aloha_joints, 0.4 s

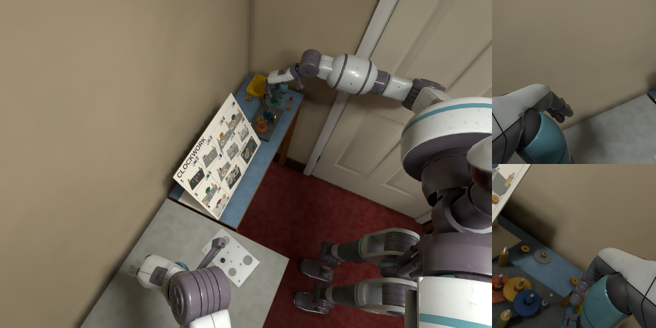R joints -12 55 22 105 52 -56 9, 512 -637 908, 2 -1 -100, 99 -13 2, 5, tips 21 40 153, 23 77 155, 9 54 87. L joints 81 66 -68 128 55 -80 61, 595 249 1148, 0 0 -100, -100 0 0, 119, tips 21 14 152, 30 -130 154, 6 -130 154. Torso joints 554. Base. Camera 403 280 1897, 12 -47 -88, -96 -28 2
[1.418, 1.146, -1.178, 2.240, 0.957, -1.402, 1.067, 1.00, 0.021, 0.014, 0.152, 0.030, -0.130, 0.154, 0.006, -0.130, 0.154, -0.211, 0.964, 0.391, 1.833, 0.913, -0.986, 0.157, 0.05, 0.021, 0.040, 0.153, 0.023, 0.077, 0.155, 0.009, 0.054, 0.087, 0.554, 0.000, 0.000, 0.000]

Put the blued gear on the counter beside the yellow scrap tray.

[1.419, 1.146, -1.178, 2.241, 0.956, -1.403, 1.068, 1.00, 0.021, 0.013, 0.152, 0.030, -0.130, 0.154, 0.006, -0.130, 0.154, -0.166, 0.969, 0.296, 1.901, 0.911, -0.991, 0.154, 0.05, 0.021, 0.039, 0.153, 0.023, 0.077, 0.155, 0.009, 0.054, 0.092, 0.554, 0.000, 0.000, 0.000]
